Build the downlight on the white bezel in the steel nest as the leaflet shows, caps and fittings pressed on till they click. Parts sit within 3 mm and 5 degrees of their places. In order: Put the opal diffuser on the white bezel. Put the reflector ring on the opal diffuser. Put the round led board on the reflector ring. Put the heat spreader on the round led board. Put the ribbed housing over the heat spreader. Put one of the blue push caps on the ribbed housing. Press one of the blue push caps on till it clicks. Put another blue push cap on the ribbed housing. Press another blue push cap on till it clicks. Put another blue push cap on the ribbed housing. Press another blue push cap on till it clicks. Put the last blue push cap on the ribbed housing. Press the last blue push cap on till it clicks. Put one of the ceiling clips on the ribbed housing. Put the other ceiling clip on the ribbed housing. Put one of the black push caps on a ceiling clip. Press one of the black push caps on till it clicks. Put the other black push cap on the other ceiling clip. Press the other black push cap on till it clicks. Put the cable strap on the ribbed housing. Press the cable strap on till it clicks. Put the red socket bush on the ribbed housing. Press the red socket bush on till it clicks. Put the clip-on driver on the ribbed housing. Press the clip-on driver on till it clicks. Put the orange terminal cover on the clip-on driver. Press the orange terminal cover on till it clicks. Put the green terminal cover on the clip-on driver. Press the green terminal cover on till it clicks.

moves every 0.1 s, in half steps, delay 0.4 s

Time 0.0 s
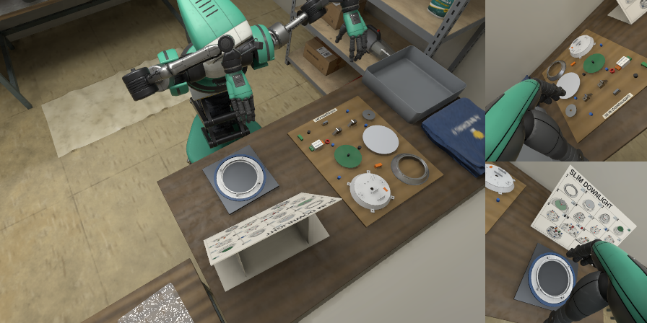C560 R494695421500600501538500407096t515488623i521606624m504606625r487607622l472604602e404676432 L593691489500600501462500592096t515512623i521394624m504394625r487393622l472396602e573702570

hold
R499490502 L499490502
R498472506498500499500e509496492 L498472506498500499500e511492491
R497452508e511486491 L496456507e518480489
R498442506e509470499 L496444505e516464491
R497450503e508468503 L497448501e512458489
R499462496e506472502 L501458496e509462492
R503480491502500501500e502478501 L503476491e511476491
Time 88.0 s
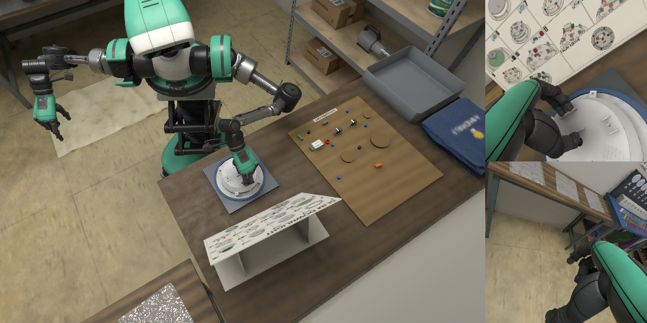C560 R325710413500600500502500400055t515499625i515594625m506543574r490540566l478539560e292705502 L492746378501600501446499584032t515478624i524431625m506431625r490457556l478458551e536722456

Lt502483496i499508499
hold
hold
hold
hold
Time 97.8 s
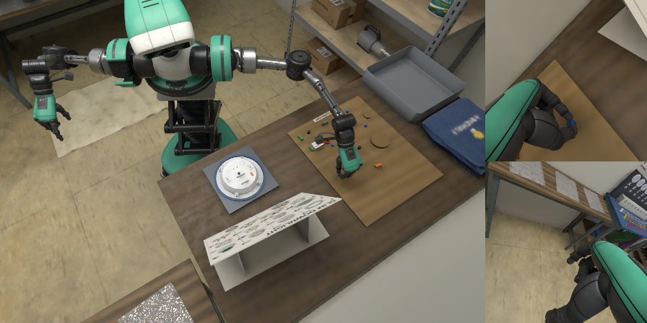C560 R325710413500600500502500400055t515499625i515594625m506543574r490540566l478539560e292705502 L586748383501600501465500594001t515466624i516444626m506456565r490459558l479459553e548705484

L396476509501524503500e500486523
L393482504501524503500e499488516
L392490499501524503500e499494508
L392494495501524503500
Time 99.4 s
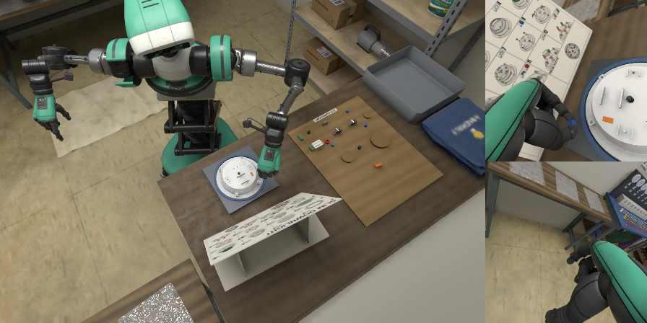C560 R325710413500600500502500400055t515499625i515594625m506543574r490540566l478539560e292705502 L508742377500600501530499595002t515466624i516444626m506455565r490458558l479459553e546711475

hold
hold
hold
L502500501
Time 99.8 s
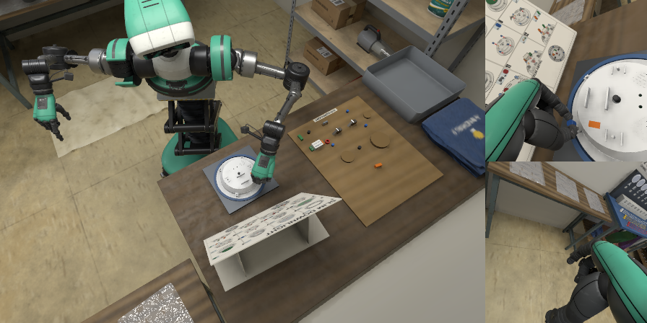C560 R325710413500600500502500400055t515499625i515594625m506543574r490540566l478539560e292705502 L506748376500600501536499593002t515466624i516444626m506455565r490458558l479459553e545713475

L504502501501500503500
L506504502
L506504502502498505500
L506504502
L504504501
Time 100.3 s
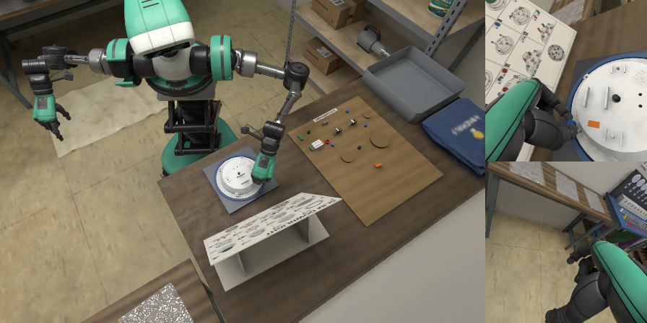C560 R325710413500600500502500400055t515499625i515594625m506543574r490540566l478539560e292705502 L506749376499600501536499593002t515466624i516444626m506455565r490458558l479459553e546713475

L500504500
L500506500
L500506500
L500506500
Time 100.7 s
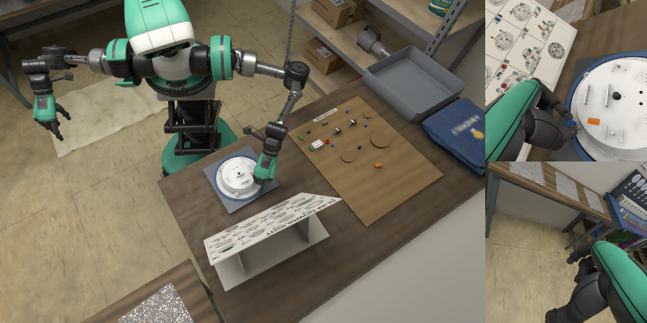C560 R325710413500600500502500400055t515499625i515594625m506543574r490540566l478539560e292705502 L507750376497600502535499594002t515466624i516444626m506455565r490458558l479459553e546713476

L499504502
L499504502
L500504500
hold
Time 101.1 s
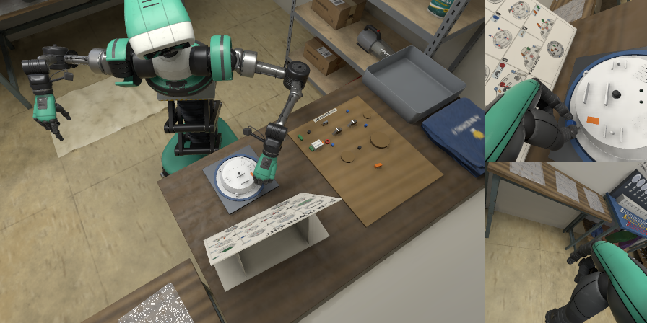C560 R325710413500600500502500400055t515499625i515594625m506543574r490540566l478539560e292705502 L507751376497600502535499594002t515466624i516444626m506455565r490458558l479459553e546713476

hold
hold
Lt500496499i500504499
Lt500501500i500501500
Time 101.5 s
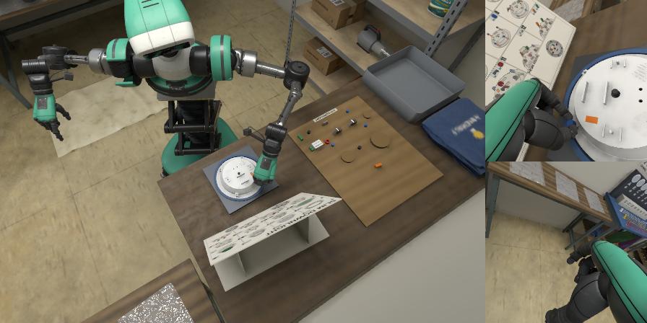C560 R325710413500600500502500400055t515499625i515594625m506543574r490540566l478539560e292705502 L507752376497600502535499594002t515466624i516444626m506455565r490458558l479459553e546713476

Li500499500
Lt500502500i500498500
Lt500502500i500497500
Lt500503500i499497500
Lt500505500i499492500m500500502r500500502l500500502
